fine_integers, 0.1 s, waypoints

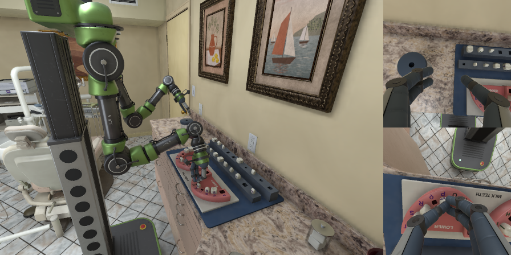R 404 -290 91, -8 4 -100, -22 97 6, 0, tips 0 -4 145, 12 6 146, -12 4 147. L 550 220 267, 50 0 -87, -2 -100 -1, 52, tips 0 35 145, 12 -34 147, -12 -34 147. Base. Camera 108 -921 634, 35 86 -37, 93 -38 1
40439,-29016,9058,3425,-30475,-817,0,0,-352,14506,1152,575,14636,-1151,419,14667,54952,21965,26704,-30310,289,-8127,5200,0,3511,14523,1151,-3399,14657,-1152,-3399,14657,0,0,0

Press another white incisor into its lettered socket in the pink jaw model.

40442,-29092,8053,3432,-30438,-777,0,0,-189,14329,1152,492,14618,-1152,172,14512,54994,22014,26670,-30316,286,-8128,5229,0,3611,14535,1152,-3434,14600,-1151,-3434,14600,0,-19,0
